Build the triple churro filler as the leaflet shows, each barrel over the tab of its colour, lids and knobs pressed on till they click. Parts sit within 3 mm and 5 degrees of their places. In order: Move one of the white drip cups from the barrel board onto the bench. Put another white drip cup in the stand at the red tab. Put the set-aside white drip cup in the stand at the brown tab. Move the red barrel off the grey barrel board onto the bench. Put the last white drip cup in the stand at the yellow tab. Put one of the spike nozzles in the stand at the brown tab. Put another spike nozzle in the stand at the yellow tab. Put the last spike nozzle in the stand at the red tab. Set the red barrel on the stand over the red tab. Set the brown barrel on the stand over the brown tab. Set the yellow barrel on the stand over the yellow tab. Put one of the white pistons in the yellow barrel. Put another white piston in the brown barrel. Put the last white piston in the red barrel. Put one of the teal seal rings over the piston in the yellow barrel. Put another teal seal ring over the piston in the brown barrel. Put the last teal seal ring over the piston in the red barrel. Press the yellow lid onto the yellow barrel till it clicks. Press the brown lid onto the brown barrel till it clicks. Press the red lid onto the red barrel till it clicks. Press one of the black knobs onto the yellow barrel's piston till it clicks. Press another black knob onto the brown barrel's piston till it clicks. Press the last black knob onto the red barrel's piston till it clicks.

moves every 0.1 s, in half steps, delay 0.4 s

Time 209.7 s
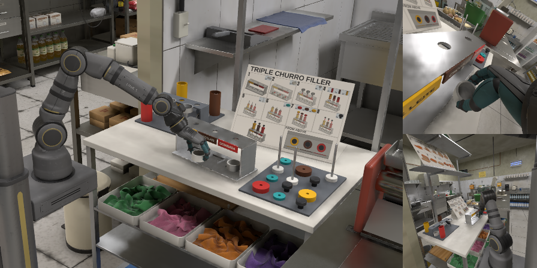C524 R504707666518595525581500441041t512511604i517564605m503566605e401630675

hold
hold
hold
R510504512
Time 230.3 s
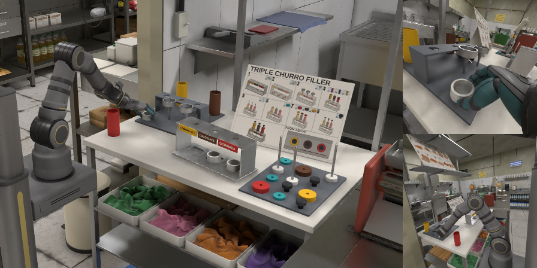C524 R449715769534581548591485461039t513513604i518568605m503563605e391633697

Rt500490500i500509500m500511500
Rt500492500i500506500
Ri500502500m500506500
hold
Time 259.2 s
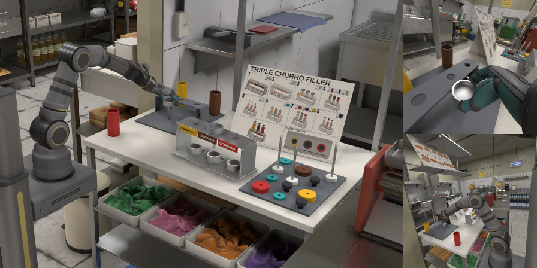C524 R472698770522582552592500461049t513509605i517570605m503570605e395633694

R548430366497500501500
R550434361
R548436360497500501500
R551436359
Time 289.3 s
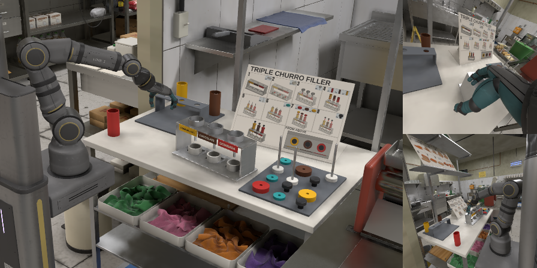C524 R469677705498593537600501504058t513504605i518575605m504575605e373619652

R365508587474474495500e503500492
R375522583475474493500
R391544572475476493500
R419558554479480494500
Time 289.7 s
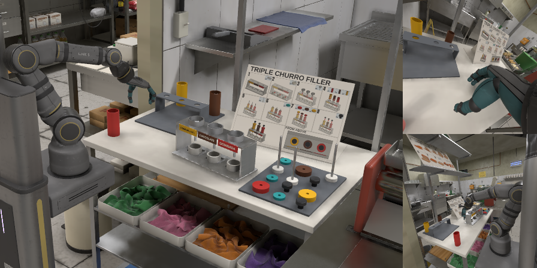C524 R446678719496598521598500517058t513504605i518575605m504575605e365622650

R450558533486486497500
R475544517492492499500
R492526506
hold
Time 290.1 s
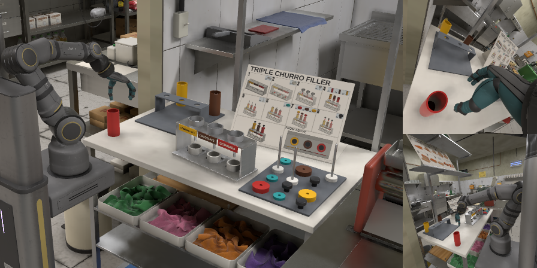C524 R426681731498600507595500530058t513504605i518575605m504575605e365622650

hold
hold
hold
hold
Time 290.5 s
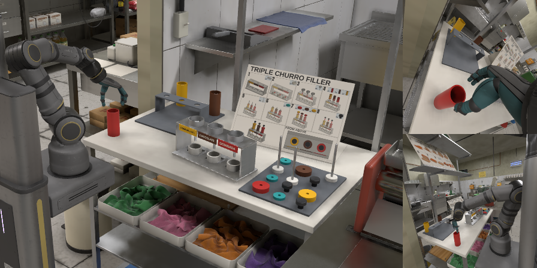C524 R420689734500600500594500535058t513504605i518575605m504575605e367621653

R502500501
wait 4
R503500503
hold
hold
R504500501
hold
hold
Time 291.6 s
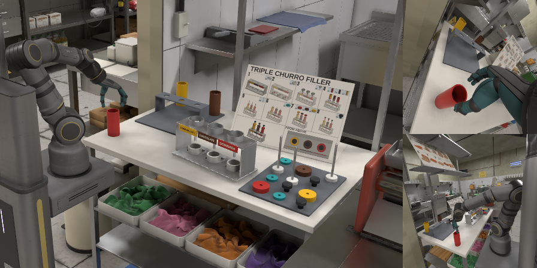C524 R420689735500600500593500536058t513504605i518575605m504575605e367621653

R502510501
R502522501
R502540501
R502550501t500503500i500498500m500497500
R500548500t500508500i500492500m500492500
R500538500t500512500i500489500m500488500
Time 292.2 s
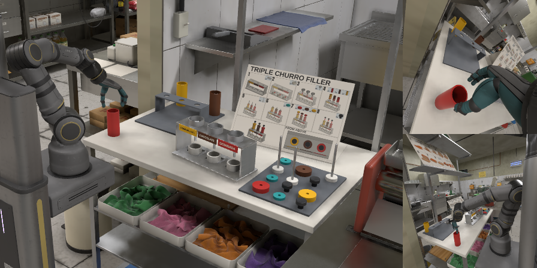C524 R420690735500600500593500536058t513504605i518575605m504575605e367621654

R501524498t500511500i500489500m500489500
Rt500502500i500499500m499500500
Rt501509499i500497499m500499499
Rt501517497i499492498m500497498
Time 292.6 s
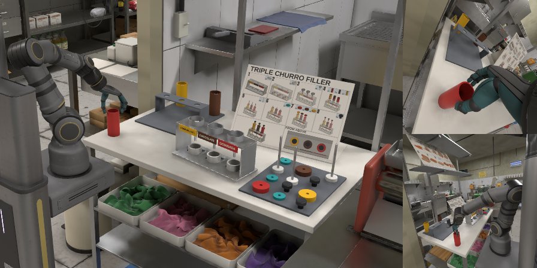C524 R420697735500600500593500536048t513509605i518570606m504569605e368620656

R502502501t501518496i499490498m500494498
Rt501519496i499487498m500491498
hold
hold
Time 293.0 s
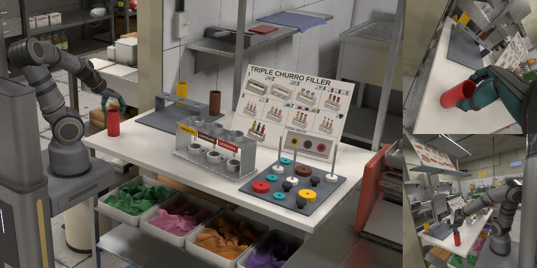C524 R420699735500600500593500536042t513512605i518567605m503567605e368620657

Rm501492499
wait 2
R502484501
R504462499
R513424494
R526392486t499516497i500490499m500493499
R546374472t499513498i500492499m500494499
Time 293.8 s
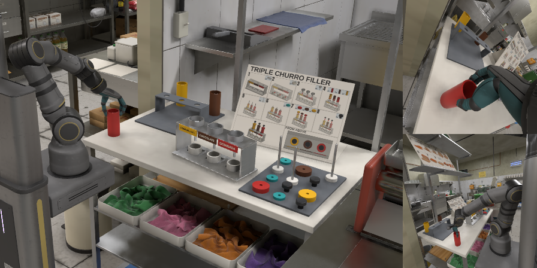C524 R420699735500600500593500536041t513513604i517566605m503566605e368620657

R567372460t499515498i500490499m500493499
R589386447t500517497i500489498m501492498
R606404436t501520496i499488498
R620426426
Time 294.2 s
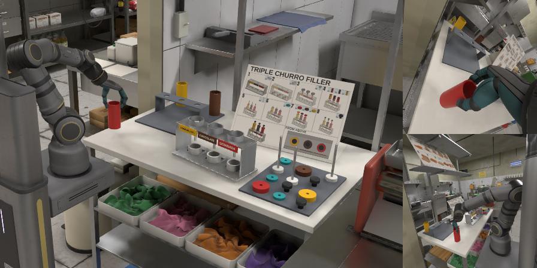C524 R422688734500600500593500536041t513513604i518566605m503567605e367621654

R628444421
R634458416
R637468415
R637474415
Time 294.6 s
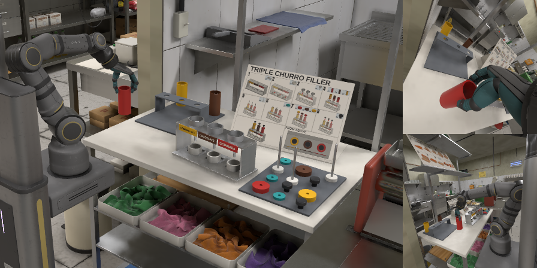C524 R434671726499600500593501536041t512513604i518565605m504566605e368621649

R637476413
R637476415
R639476414
R639478416
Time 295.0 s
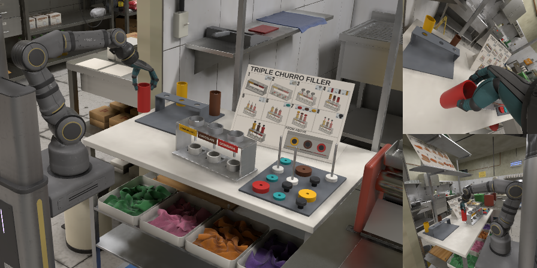C524 R454664714499600500593501536041t512513604i518565605m504566605e373619649

R639478414
R637478415
R637478413
R637478415
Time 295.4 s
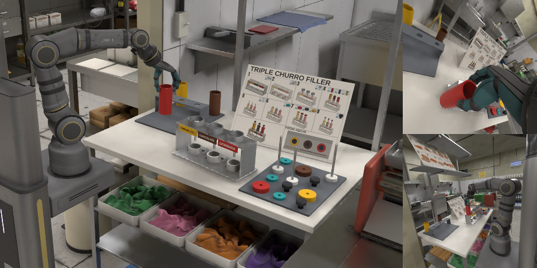C524 R475660702499600500593501536041t512513604i518565605m504566605e381616652

R637478415
R637476415t503520496m500492498
R637478415
R633484418
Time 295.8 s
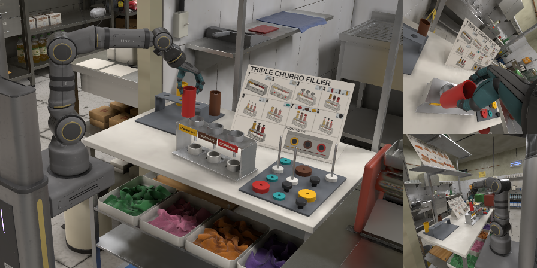C524 R495657689499600500593501536041t512513604i518565605m504566605e395615658

R625494424
R601512436
R576528453
R547538470
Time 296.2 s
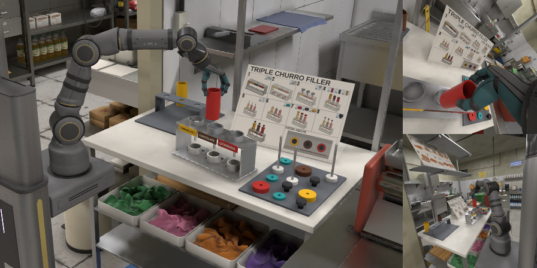C524 R516653676499600500593501535040t513513604i518565605m503566605e413618664

R527538484
R513532494t500520496
R505522498
R502512501t499514498i500493499m501494499
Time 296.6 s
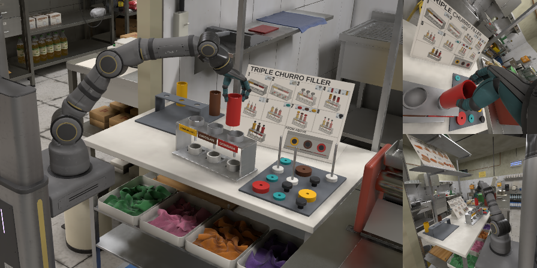C524 R530655668499600500593501536040t514513604i517565605m503566605e432627664

hold
hold
hold
R500500500
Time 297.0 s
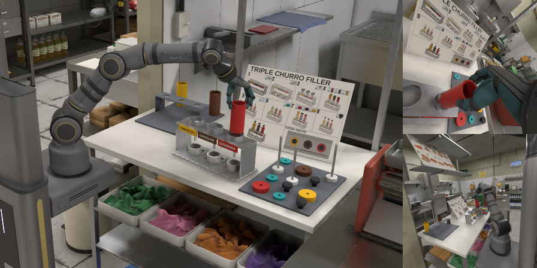C524 R534660666499600500593501536040t513513604i517565605m503566605e435629663

hold
hold
hold
hold
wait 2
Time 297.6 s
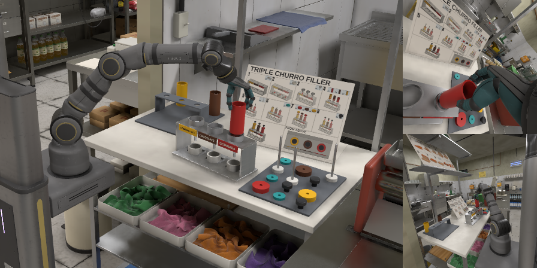C524 R534661665500600500593500536041t512512604i518566605m504566605e434629663

R499498502
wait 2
R497506501
R496514499t502514498
R496522501
R497524501
R499526504
R499524504
R499518504
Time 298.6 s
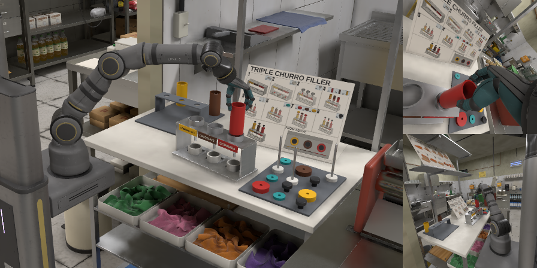C524 R533662665500600500593501536041t513512605i518566605m504566605e434628663

R499510502
hold
Rt500515497i499492499
Rt500517497i499490499m500493498
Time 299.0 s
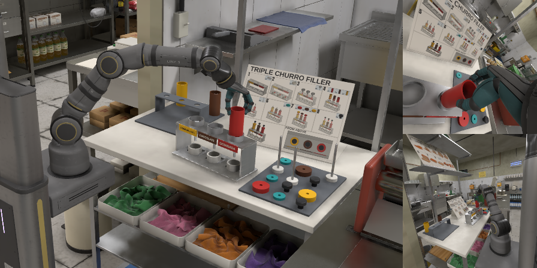C524 R533666666500600500593500536041t513512605i518566605m504566605e433628663

Rt500519496
Rt500515498i499491499m500494499
Rt500505500i500497500m500498500
R502500501t500499500i500501500m500501500
Rt500499500i500502500m500501500
Rt500498500i500502500m500502500
Rt500498500i500502500m500503500
R500498500t500495500i500505500m500506500
R499484502t500493500i500507500m500507500
R499468502i500506500
R498454512504500501500
R498452525509502503500
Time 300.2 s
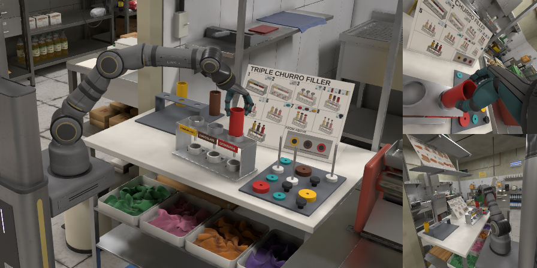C524 R533666666500600500593500536046t513510605i518568605m503568605e433627663

R496470558517504506500
R493494591523506508500t499501500
R490516622528506510500i500499500m500499500
R487526638531508509500
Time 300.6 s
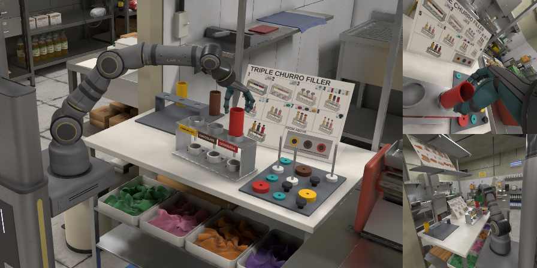C524 R533663666500600500593500536059t513503605i518575605m503575605e433628663

R487530644533508510500
R484532645533508510500
R485534648535508510500
R485536648535508510500
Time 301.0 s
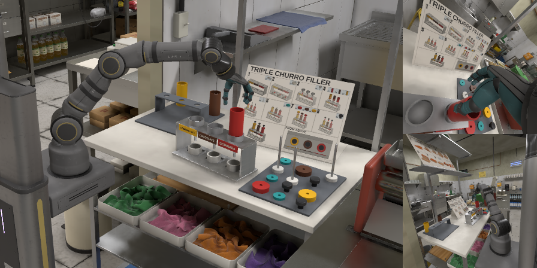C524 R532660677496599510594500533059t513503605i518575605m503575605e433628665

R485536648535508510500
R485536648535508510500
R483534647535510508500
R483534647535510508500
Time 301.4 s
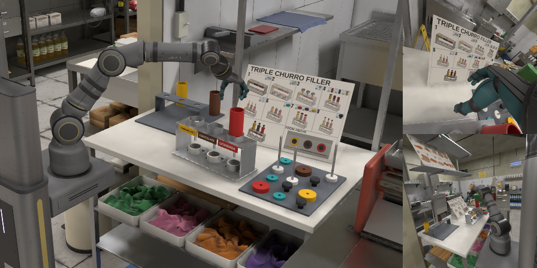C524 R530664697492597525595500530058t512504605i518574605m503574605e432627670

R484534645536510506500
R484536645535508508500
R486536646534508506500
R485536648534508506500
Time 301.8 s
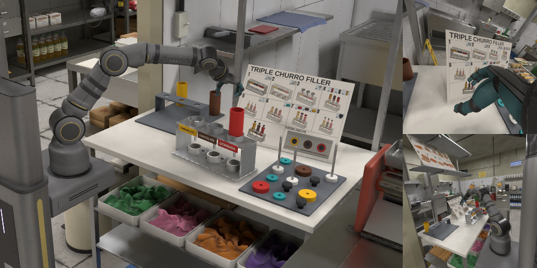C524 R527669719488590542597500526058t512504605i518574605m503574605e432629675

R485536648534510506500
R483536647536510506500
R483536647537510505500
R484536645537508505500
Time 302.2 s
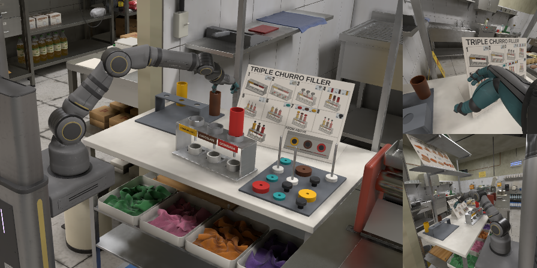C524 R525675745487579560598501521058t512504605i518574605m503574605e433632680

R486536635535508504500
R487536621530508504500
R490534588525506502500
R495532556516506502500
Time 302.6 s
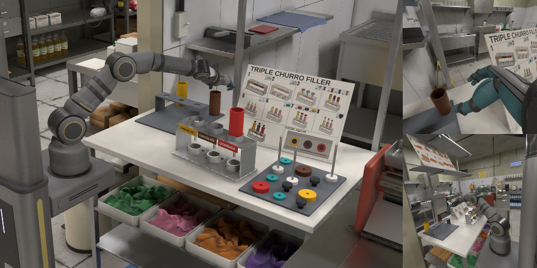C524 R522680768488567573599501516058t512504605i518574605m503574605e436638687

R499524527
hold
R501506503503500499500
R500500500
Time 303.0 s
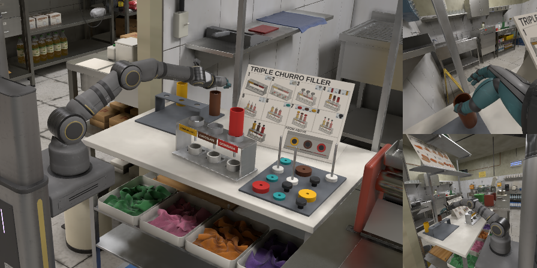C524 R520685787489554584599501513058t512504605i518574605m503574605e439648695

hold
hold
hold
hold
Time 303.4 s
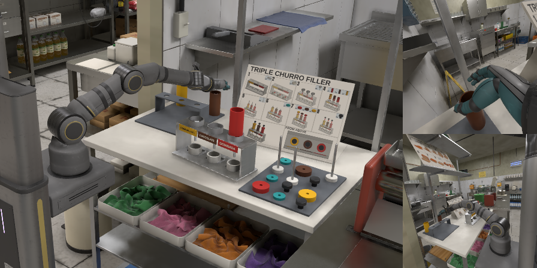C524 R519688791490550586599500511058t512504605i518574605m503574605e440651696

hold
hold
R501498498
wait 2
R501508498
R499520497
R499538497
R499548497t500502500i500497500m500497500
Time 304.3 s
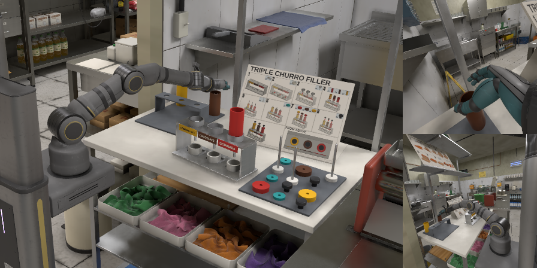C524 R519688790490550586599500511058t512504605i518574605m503574605e441651695

R501548498t500508500i500492500m500492500
R500538500t500511500i500488500m500488500
R500522500t500511500i500489500m500489500
Rt500501500i500498500m500499500
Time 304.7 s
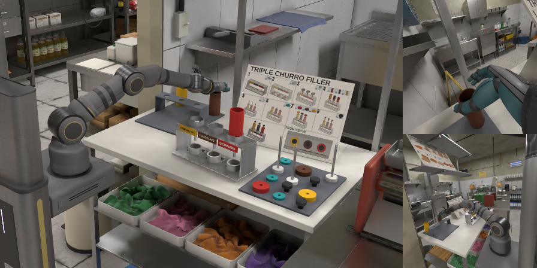C524 R519691790490550586599500511058t512504605i518574605m503574605e442651694

Rt500506499i500497499m500499499
Rt500514498i499492499m500497499
Rt500520497i499488498m500494499
R500500500t500518497m500493498
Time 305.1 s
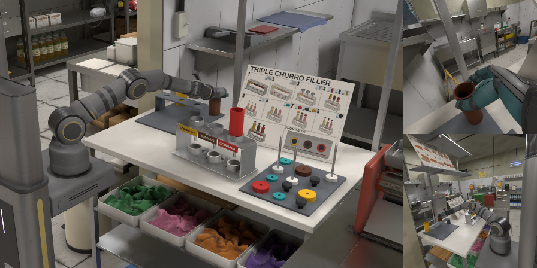C524 R520696790490550586599500511043t513510605i518565606m504566606e444654693

Rt500519496i500486497m500491498
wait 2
R500484500500502500500
R499464496500506500500
R497430484500514500500
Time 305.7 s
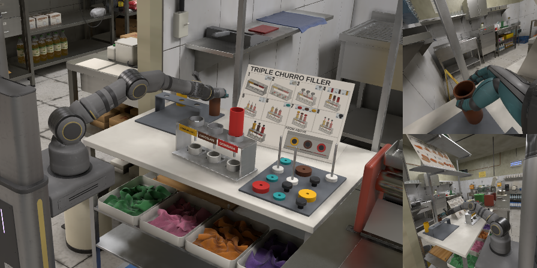C524 R519697790490550586599500511041t513512604i518565605m503566605e445654692

R496400463498524499500
R492390433497534501500
R492394404497540501500
R494412375497546501500
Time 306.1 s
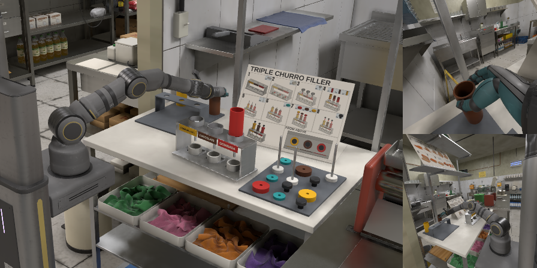C524 R519695790491550586599500510041t512511604i518564605m503565605e444653693

R494430358497546501500
R493448349497546501500
R490458344497546501500
R491466342497544501500
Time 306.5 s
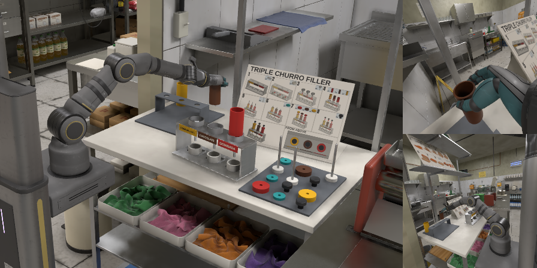C524 R519680781505551586600500494041t512511604i518564605m503565605e434640693

R491468342496544501500
R493468342497544501500
R492468344497546501500
R492464344497546501500
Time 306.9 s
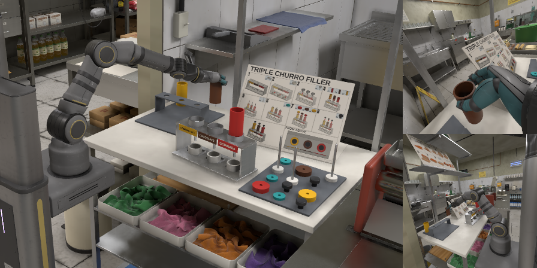C524 R518671759525553581596500471041t512511604i518564605m503565605e419627688

R491462346497546501500t502521496i499488498
R491458348497546501500
R490458350497544501500
R490460350497544501500
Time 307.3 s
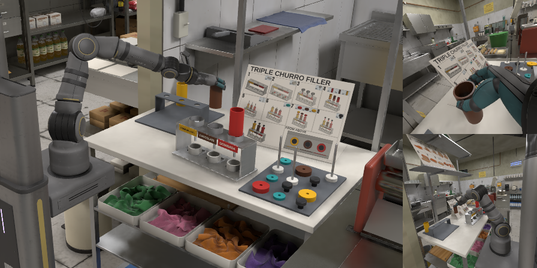C524 R518667735542554573587500450041t512511604i518564605m503565605e405622688

R490462350497544501500
R492464355497544501500
R493468366497542501500
R494482385497536501500
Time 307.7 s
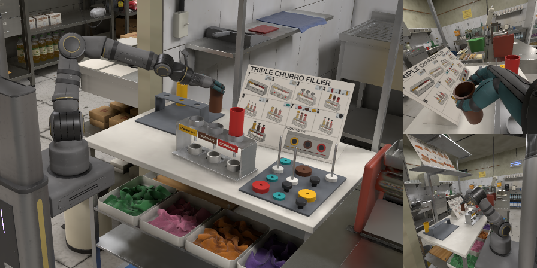C524 R517662712557555561573501432041t512511604i518565605m503565605e394625694

R494498411497530501500
R496514439497524501500
R498524463497518501500
R500524481
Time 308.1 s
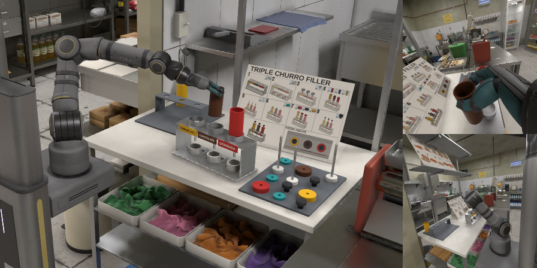C524 R516657690568556547556501417041t512511604i518565605m503565605e391629700

R501520492
hold
R501506498500502500500
hold
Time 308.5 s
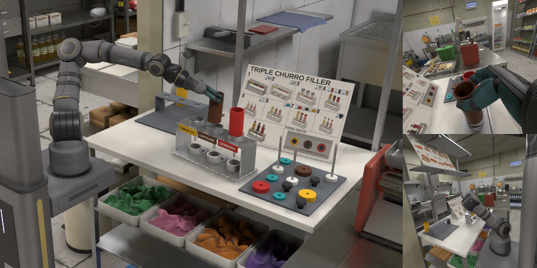C524 R516659680573557538546500411041t512511604i518565605m503565605e392633705

hold
R502500501
hold
hold
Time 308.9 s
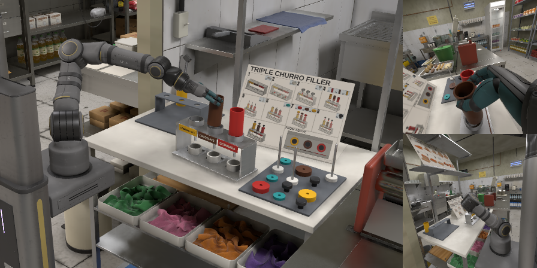C524 R516660679574557536544500410041t512511604i518565605m503565605e393634706

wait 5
R500500500503500497500
R501500498505500493500
R499502497508500490500
R499502497506500489500
hold
hold
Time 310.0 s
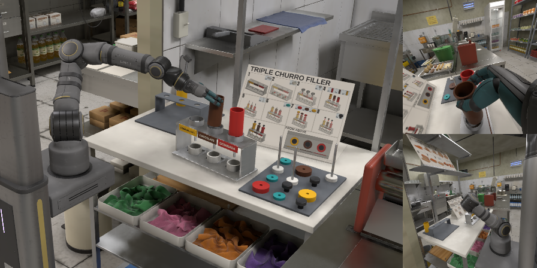C524 R516661679574557536544500410041t512511604i518565605m503565605e393634706

hold
hold
hold
hold
